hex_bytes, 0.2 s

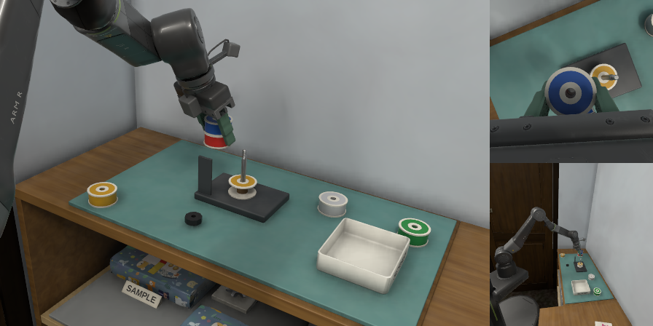R -32 397 937, 30 91 28, 68 0 -73, 52. Base. Camera 1311, 2 44 90, 100 -5 0

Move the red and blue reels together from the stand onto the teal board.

7526268C08207F87A48D1800800800
